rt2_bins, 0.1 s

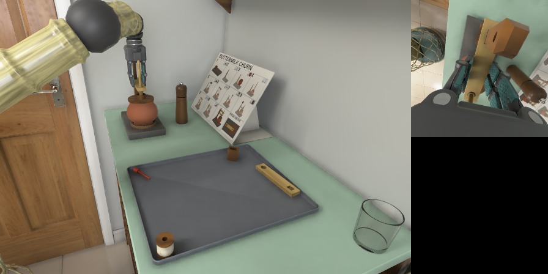R 822 19 203, 0 0 -100, 93 -37 0, 34. Base. Camera 235 -982 521, 63 62 -46, 71 -70 3

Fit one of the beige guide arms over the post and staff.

0 128 128 128 129 128 128 125 128 128 128
